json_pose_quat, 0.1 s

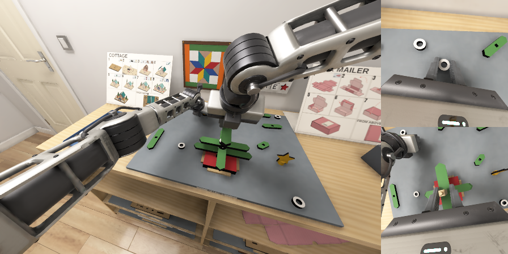R 419 -105 172, 48 -13 -87, -26 -97 1, 25. L 705 -70 28, 61 -36 -71, -50 -87 0, 27. Base. Head 1 39. Camera 125 1 400, 77 1 -63, 1 -100 0
{"right": {"position": [0.419, -0.105, 0.172], "rotation": [0.036, 0.958, -0.126, 0.256], "gripper": 0.025}, "left": {"position": [0.705, -0.070, 0.028], "rotation": [0.100, 0.893, -0.238, 0.369], "gripper": 0.027}, "base": [0.000, 0.000, 0.000], "head": [0.012, 0.686]}

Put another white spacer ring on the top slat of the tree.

{"right": {"position": [0.419, -0.105, 0.139], "gripper": 0.000}, "left": {"rotation": [0.100, 0.893, -0.238, 0.368], "gripper": 0.017}, "head": [0.013, 0.686]}
